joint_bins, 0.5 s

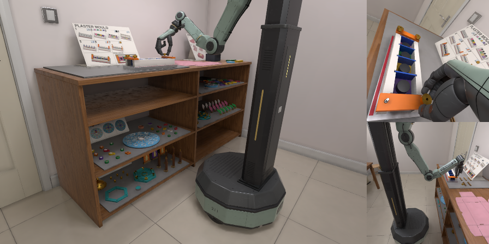R joints 2 23 104 32 -103 -43, 621 96 980, -1 1 -100, 57 82 0, 23, tips 19 34 149, 31 75 150, 8 77 150, -14 51 68. Torso joints 677. Base. Camera -509 1182 1045, 61 -71 -35, -75 -66 2

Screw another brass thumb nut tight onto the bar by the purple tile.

128 128 128 128 128 128 70 129 125 128 128 132 128 128 131 128 128 125 137 128 128 128 128
